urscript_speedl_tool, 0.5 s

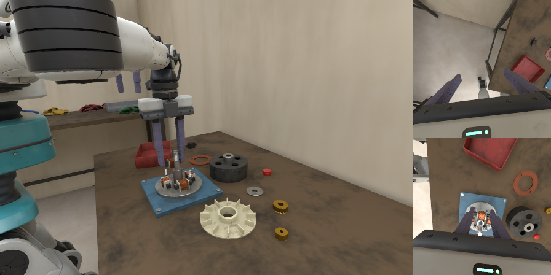R -106 216 532, -1 100 0, 88 1 47, 45. L -351 53 968, 0 100 0, 78 0 -63, 128. Base. Camera 292, -1 29 96, 100 5 0

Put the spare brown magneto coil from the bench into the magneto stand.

speedl(in_tool([0.001, 0.001, 0.012, 0.00, 0.00, 0.00]), a=5) # right
rq_move(185) # right
speedl(in_tool([0.000, 0.000, 0.000, 0.00, 0.00, 0.00]), a=5) # left
rq_move(0) # left
set_base([0.000, 0.000, 0.000])
